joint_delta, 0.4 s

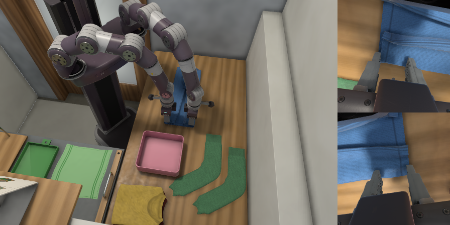R joints -36 61 25 72 -1 22 1, 417 69 839, 1 0 -100, 58 -82 0, 45. L joints -5 70 12 72 0 26 -140, 523 146 840, 0 0 -100, -57 82 0, 45. Torso joints 825. Base. Camera 938 -443 1957, -40 39 -83, 72 70 -1

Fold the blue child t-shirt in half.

R497530498477500493504500 L504531499476499494497500 B500500500
